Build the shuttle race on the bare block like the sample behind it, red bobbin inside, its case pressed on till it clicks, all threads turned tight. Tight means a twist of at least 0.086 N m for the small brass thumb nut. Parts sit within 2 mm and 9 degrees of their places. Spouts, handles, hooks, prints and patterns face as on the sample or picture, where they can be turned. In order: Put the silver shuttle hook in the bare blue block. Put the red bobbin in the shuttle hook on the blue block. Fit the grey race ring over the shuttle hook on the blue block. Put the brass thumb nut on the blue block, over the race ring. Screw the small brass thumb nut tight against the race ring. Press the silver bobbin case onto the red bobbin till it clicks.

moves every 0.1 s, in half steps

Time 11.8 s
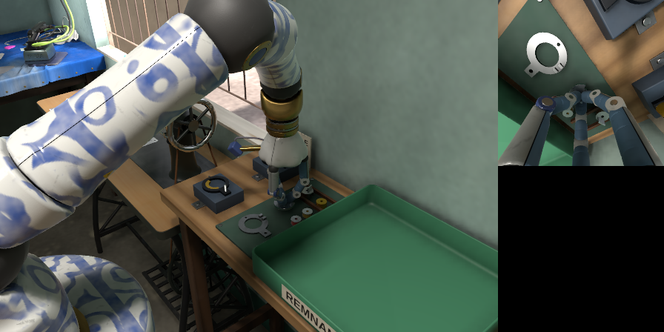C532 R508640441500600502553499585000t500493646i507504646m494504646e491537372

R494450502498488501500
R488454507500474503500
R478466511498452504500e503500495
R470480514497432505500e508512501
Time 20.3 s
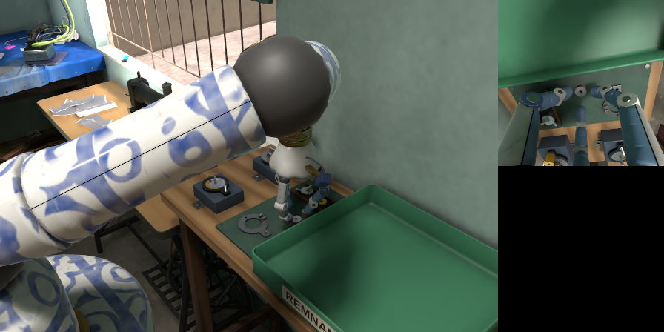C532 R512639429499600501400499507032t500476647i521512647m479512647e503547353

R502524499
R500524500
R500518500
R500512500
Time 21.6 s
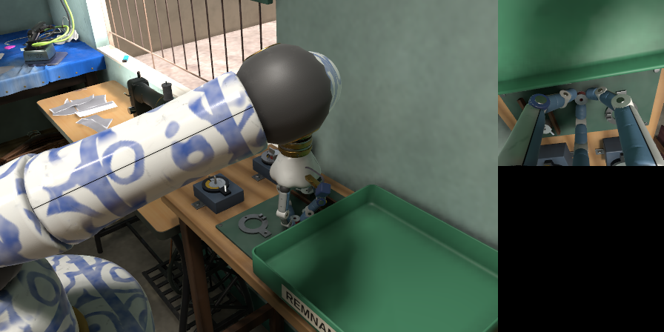C532 R513644429499600501400499507018t500484647i515508647m485509647e504550354

Rt500505497i493496496m507496496
Rt500510495i487493493m513493493
Rt500513493i483490490m516490490
hold
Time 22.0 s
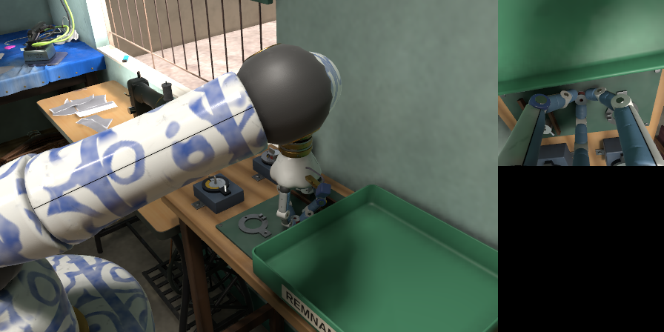C532 R513644429499600501400499507015t500486646i513508646m486508646e504550354

Ri484491491
Rm514491492
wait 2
R500496500
R500486500
R500468500
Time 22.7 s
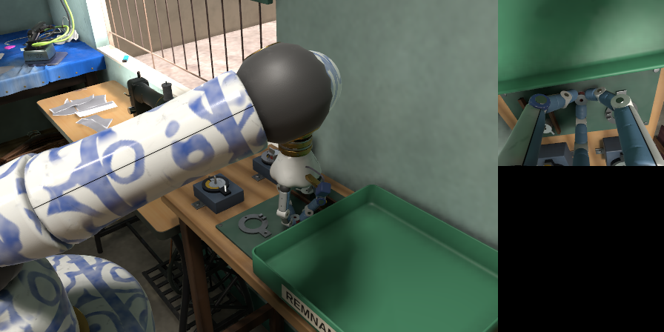C532 R513643429499600501400499507014t500486646i513508646m486508646e503549354

R498456501500502500500
R492450506500508500500e492478496
R480452514500516500500
R462464523500528500500
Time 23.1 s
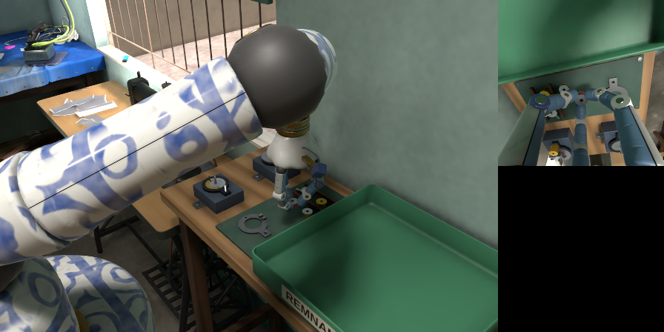C532 R511633430499600501401499513014t500486646i513508646m486507646e501544353

R445478537500540500500
R431490548500550500500
R424498552500558500500
R419500553501560502500e471488557
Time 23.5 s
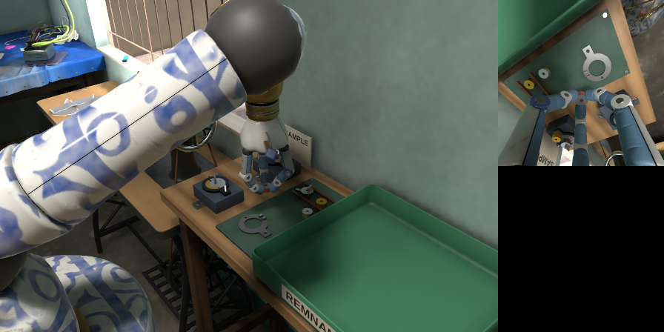C532 R497631439499600501411499546014t500486646i513508646m486507646e496539363

R419498553503560500500e470490555
R419500553502560499500m515493492e466490556
R424500549500558500500
R436500542501548502500
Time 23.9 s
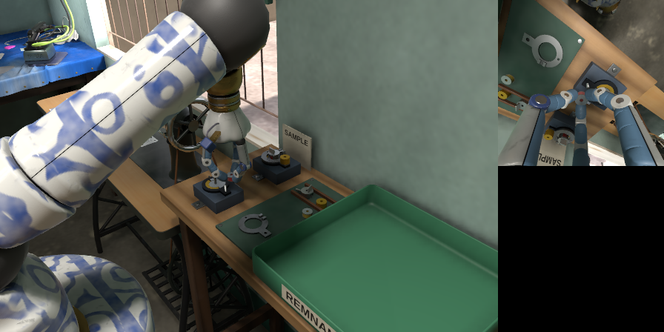C532 R480631450500600501439499579014t500486646i513508646m486508646e489537375

R450498533501538502500
R470502520500524500500
R483504511500512500500
R495506504
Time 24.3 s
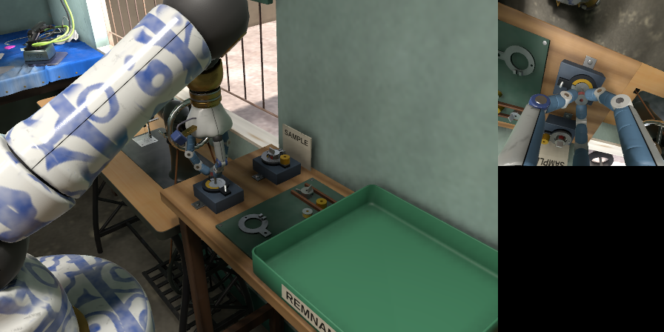C532 R472631455499600501456499590014t500486646i513508646m487509646e484536381

R500506500
hold
hold
hold
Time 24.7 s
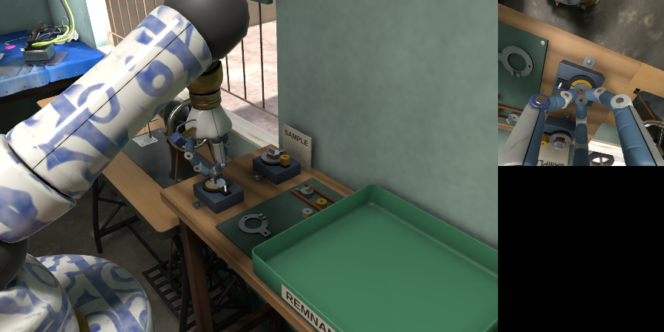C532 R472632455499600501456499590014t500486646i513508646m487509646e484537381

R500502500500502500500
hold
R502504499
R502506499
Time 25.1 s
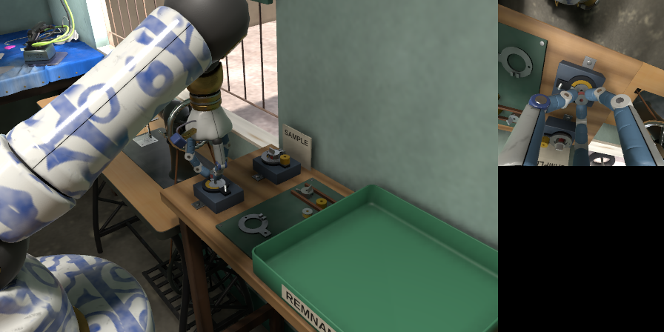C532 R472633455499600501457499590014t500486646i513508646m487509646e484537381

R500506500
R500504500m514490492
R500502500
hold
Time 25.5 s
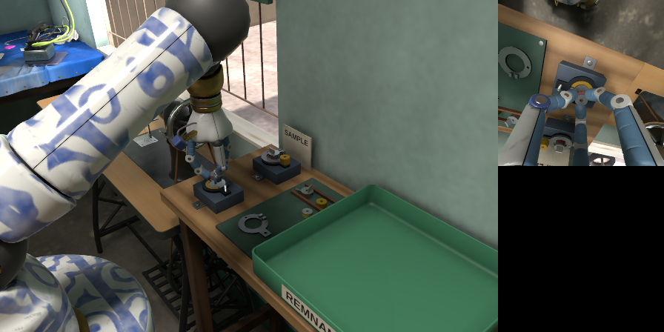C532 R472634455499600501457499590014t500486646i513508646m486508646e485538382

hold
R500504500
R500508500
R500512500
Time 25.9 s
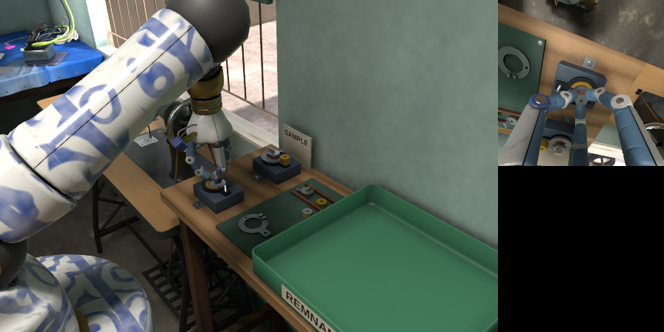C532 R472635455499600501457499590014t500486646i513508646m485507646e485538382

R499514498i485490491m516493492
R500512497
R500508497
R500504500
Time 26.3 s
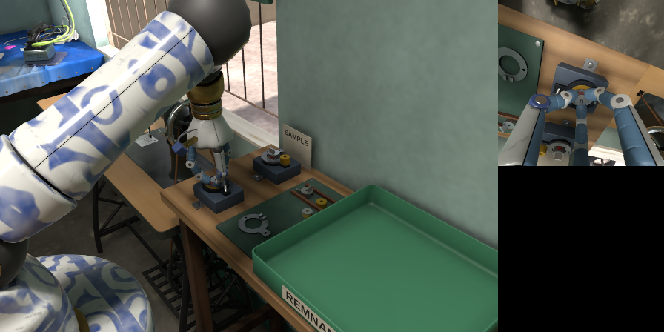C532 R472637455499600501457499590014t500486646i513507646m486509646e485539383

hold
hold
Ri484493491m514490492
Rt500508496i488494494m511492494
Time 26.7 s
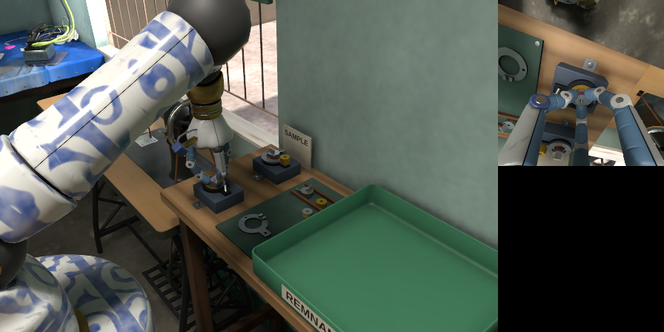C532 R472637455499600501457499590014t500486646i513507646m486509646e485539383

Rt500503499i496498498m504497498
Rt500499500i501500500m500501500
Rt500499500i501500500m499501500
Rt500498500i502501500m499501500
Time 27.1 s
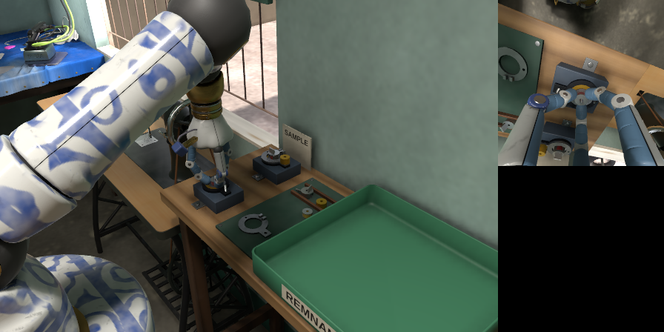C532 R472637455499600501457499590017t500484646i514507646m485509646e485539383

Rt500498500i503501500m498502500
Rt500494500i506503500m495503500
Rt500492500i506504500m493504500
Rt500492501i506505501m493503501
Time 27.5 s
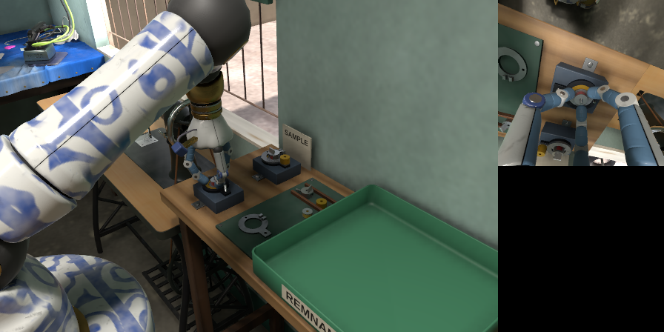C532 R472637455499600501457499590025t500481645i518509645m482511646e485539383

Rt500492501i505504501m494502501
hold
Rt500499500i500501500m499500500
Rt500507498i493496497m507496497
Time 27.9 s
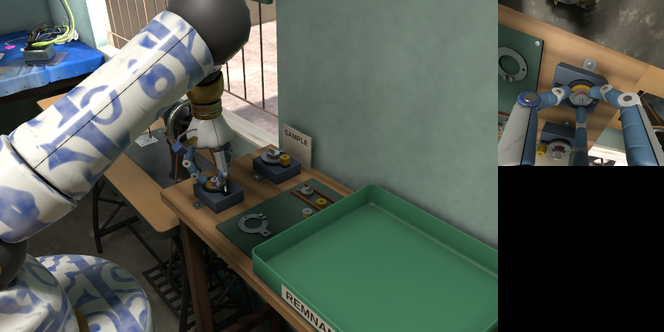C532 R472637455499600501457499590034t500474646i521512646m478512646e485539383

Rt500513496i486492494m514492494
Rt500514496i486492494m514492494
R500500503t500510497i494496498m507496498
R500494503t500511496i493496497m507496497
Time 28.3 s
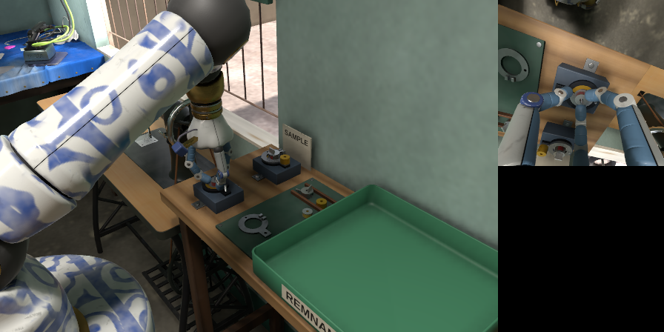C532 R472637455499600501457499590021t500477646i514508643m485508643e485539383

R500486503t500512495i492496496m508496496
R502472499t500509497i490495496m510495496
R506464492500502500500t500492504i510506505m491506505
R520470481500508500500t500489505i513508506m488507506e508484472
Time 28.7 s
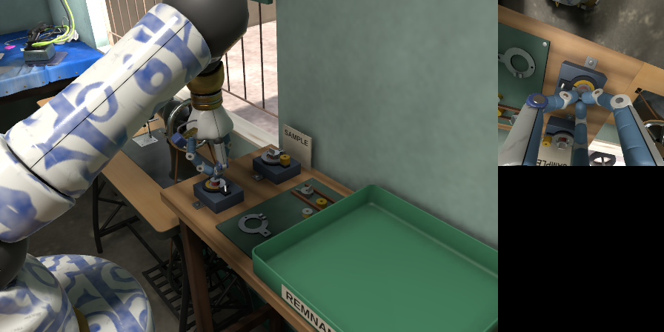C532 R473631454499600501458499591014t500484645i512507644m487507644e484536381

R533482468501514502500t500491504i511507505m490506505e517486463
R553492451501520502500t500497501i504502501e522482451
R568496437500526500500e523480443
R572504431498528501500
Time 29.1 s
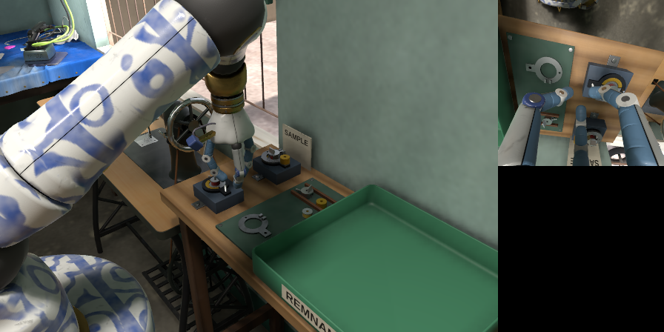C532 R485630443499600502473498596028t500478647i519511646m480511647e489532371

R569512433498526501500
R554524446500520500500
R538534461500514500500
R522532479499508498500
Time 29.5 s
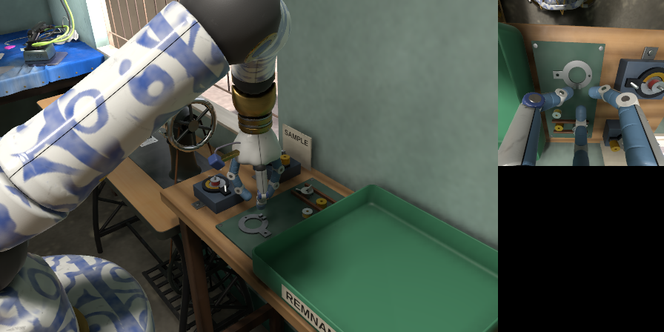C532 R496635433499600502486498599028t500478647i519511646m480511647e492531362

R509522492
R502510499
hold
R500500500
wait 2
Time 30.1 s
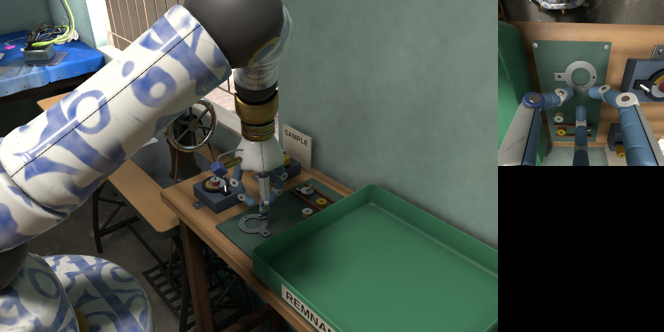C532 R496637433499600501487498599028t500478647i519511646m480511647e493533363

R499502498
R499508498
R500514497
R500518497
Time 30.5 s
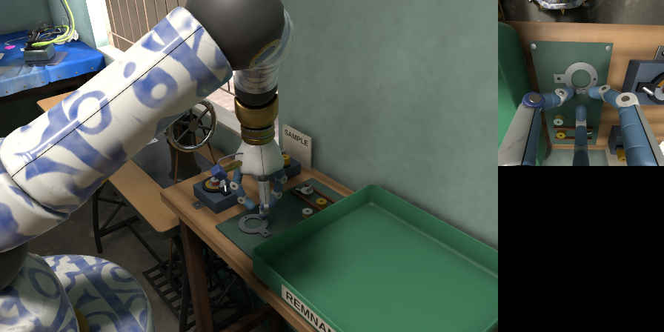C532 R496640432499600501487498599028t500478647i519511646m480511647e493533363

R500520497
R499520498e508516501
R498516501e508514501
R500510500e504508502
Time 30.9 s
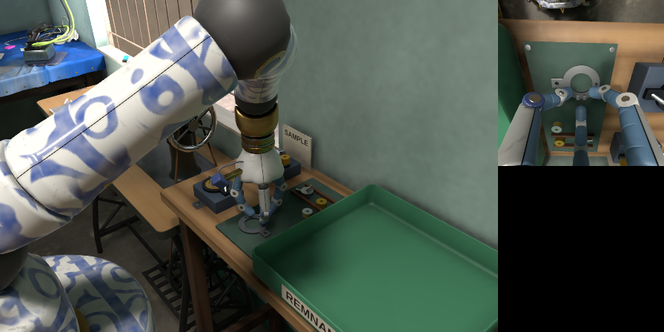C532 R496643432499600501487498599028t500478647i519511646m480511647e494536364

Re501502502
hold
Ri500500501
Ri499500501
Rt500502500m503498499
Rt500505500i496498500m505497500
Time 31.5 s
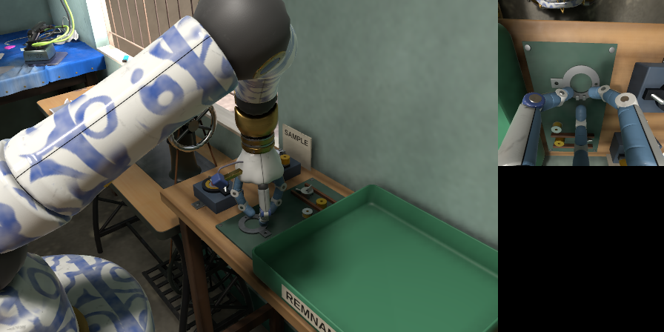C532 R496643432499600502487498599026t500479646i519511647m482511647e494536364

Ri496498500
Rt500505500i496498500m504498500
Rt500499500i501501500m505497500
Rm505497500
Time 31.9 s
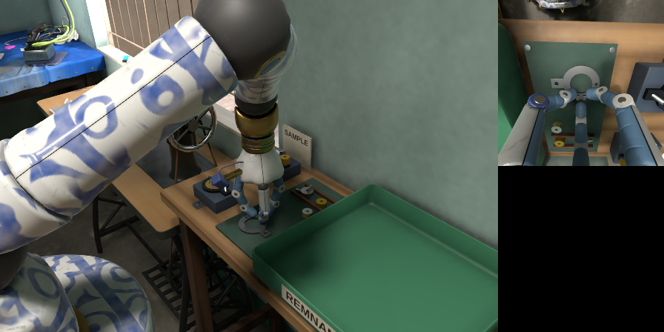C532 R496643432499600502487498599017t500484646i516509646m487508647e495536364

Rm505497500
Rm505497500
Rm505497500
Rt500501500i498499500m504498498
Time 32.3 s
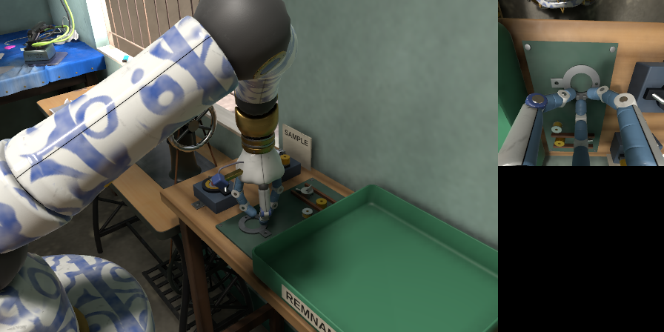C532 R496643432499600502487498599016t500482646i517510646m491505648e495536364

Rt500506497i492495496m510494493
Rt500511495i486492493m515491489
Rt500508496i490494494m511494492
Rt500502500i497498499m503498499
Rt500501500m503498498
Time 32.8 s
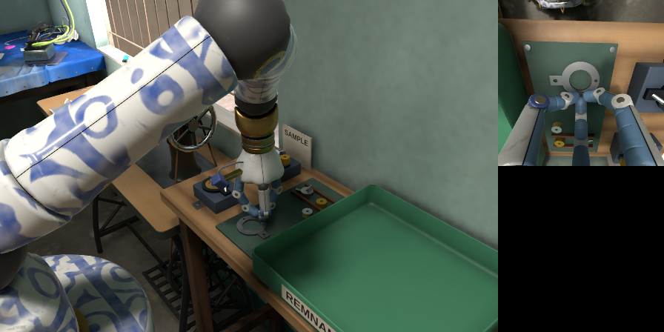C532 R496643432499600501487498599002t500489643i511506644m498502643e494536364

Rt500502500i495498498m504497498
Rt500503499i494497497m505497496
hold
Rt500499500i497498498m501499498
Rt500494502i503502501m491505502
Rt500491503i507504503m485508504
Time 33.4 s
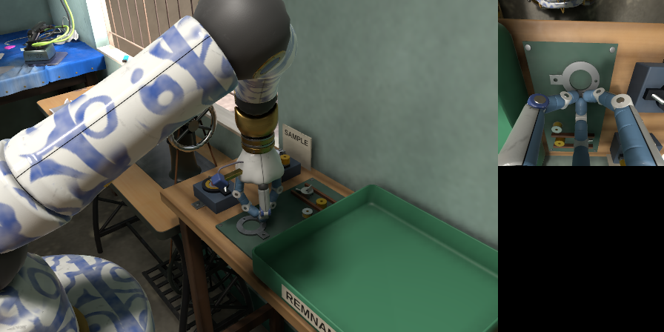C532 R496643432499600501487499599006t500487643i512507644m494504644e494536364

Rt500490504m486508504
Rt500491503m491505502
Rt500494502
R497502497i503502501
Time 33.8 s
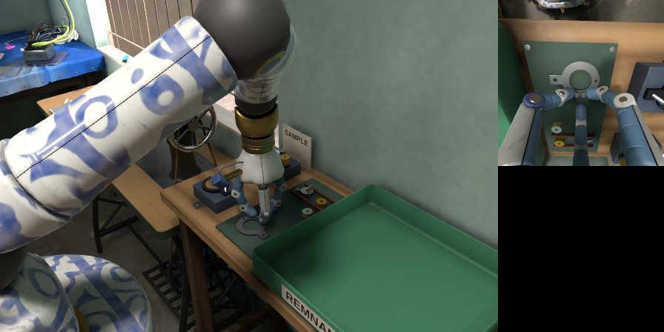C532 R496643432499600501487498599024t500480646i517509646m482510647e494536364

R495502494t500496502
R494502492
R495504494t500496501i503501501
R496506495500498500500t500496501i502501501
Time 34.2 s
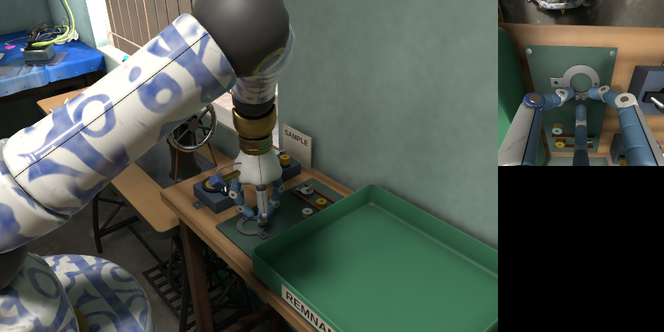C532 R495643431499600502487498599026t500479646i518511646m482510647e494535363

hold
R500508497
R500508497
Ri503500502
Ri504500502
R500506497t500497502
R500502497i504499502
R500500497
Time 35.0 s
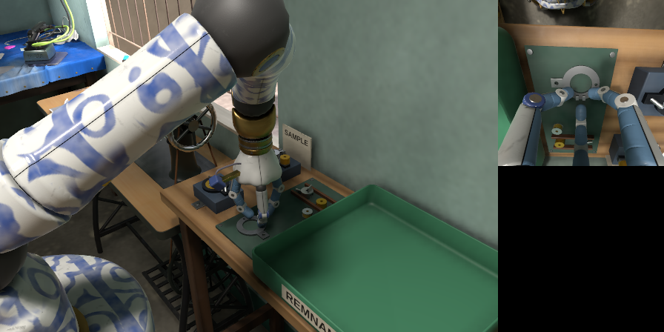C532 R495643431499600502486498599026t500479647i518511647m482510647e494535363

R499500498i504499501
hold
hold
R502500499t500504500i497499500m502499500
R500498497t500505498i495498498m503498499
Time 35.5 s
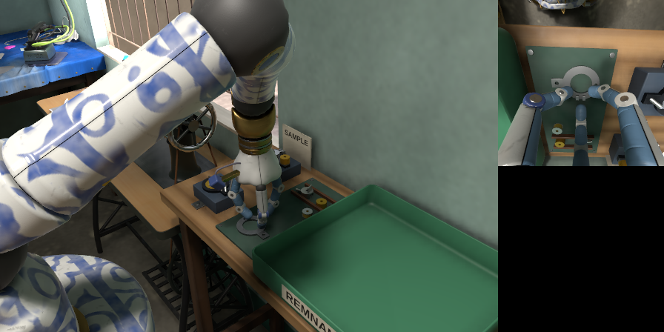C532 R495643431499600501486498599027t500478648i520510647m482510647e494535363

Rt500510496i488495495m510494496
R497498497t500514494i483491492m515491492
Rt500512495i485492492m514492492
R499500498t500496502i504503503m496502503
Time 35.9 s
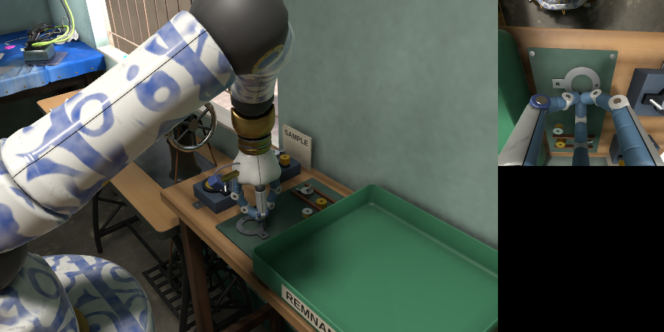C532 R495643430499600502486498599000t500491643i506503642m494503641e494534362

R500502500t500492504i508505505m492505505
hold
R500502500m493504504
Rm493505504
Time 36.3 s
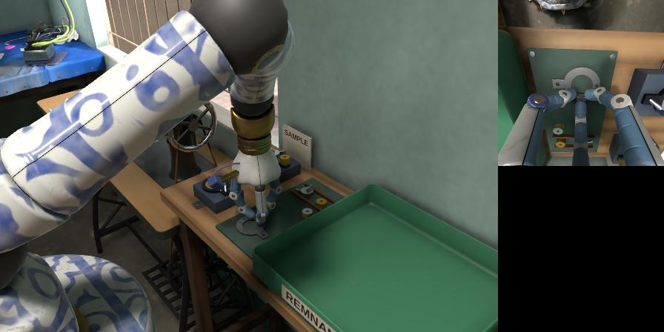C532 R495643430499600502486498599013t500483647i514508646m490505644e494534363

Rm492505504
Rm491506505
Rm495503503
Rm501500500
R500498503m503498499
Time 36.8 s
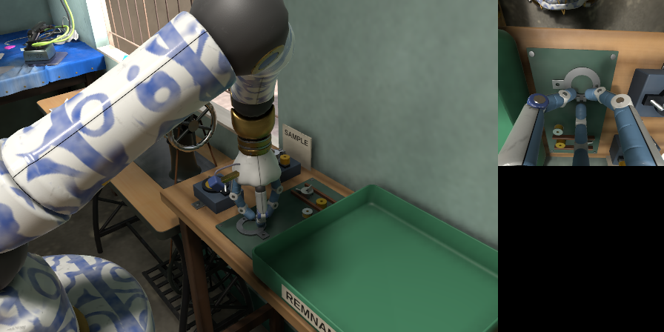C532 R495643430499600501486498599019t500483647i514508646m483510648e494535363

hold
R500500503
hold
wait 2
Rt500505500i496498500m505497499
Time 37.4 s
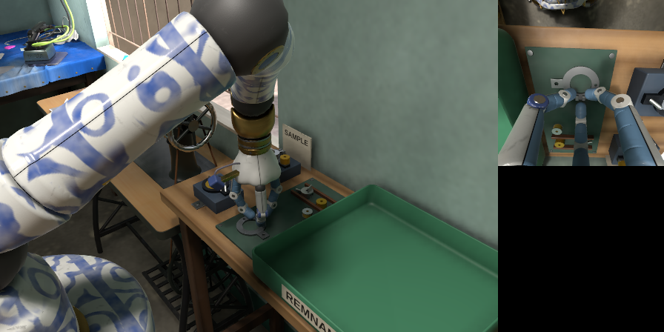C532 R495643431499600501486498599017t500483647i514508646m485508647e494535363

Rm506497499
Rt500505500i496498500
Rt500505500i496498500m505497500
Rt500500499i498499500m500500499
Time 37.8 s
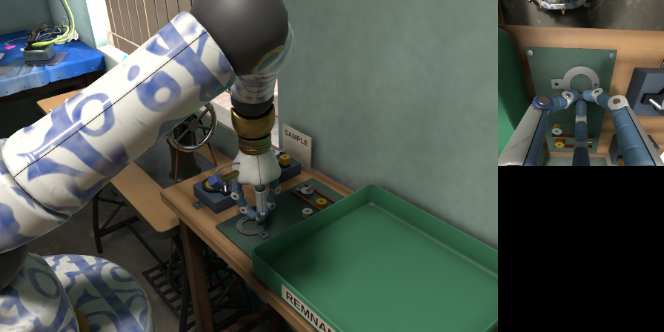C532 R495643431499600502486498599008t500488647i510506647m490506647e494535363

Rt500504498i495497497m505497497
Rt500505497i493496495m508495495
Rt500505498
Rt500504498i494498497
